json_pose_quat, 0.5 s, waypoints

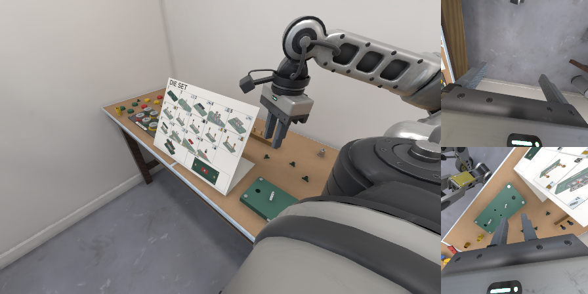R 234 -386 1016, 2 3 -100, 88 -48 0, 28. L 449 187 1144, 0 0 -100, 0 100 0, 110. Base. Head -46 40. Camera 99 -61 1263, 53 -55 -64, -72 -70 0
{"right": {"position": [0.234, -0.386, 1.016], "rotation": [0.010, -0.861, -0.509, -0.016], "gripper": 0.028}, "left": {"position": [0.449, 0.187, 1.144], "rotation": [0.000, 0.001, -1.000, 0.001], "gripper": 0.110}, "base": [0.000, 0.000, 0.000], "head": [-0.800, 0.700]}

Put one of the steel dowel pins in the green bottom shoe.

{"right": {"position": [0.226, -0.508, 0.981], "rotation": [0.013, -0.937, -0.347, -0.027], "gripper": 0.026}, "left": {"position": [0.450, 0.188, 1.144], "rotation": [0.000, 0.001, -1.000, 0.000]}, "head": [-0.799, 0.700]}
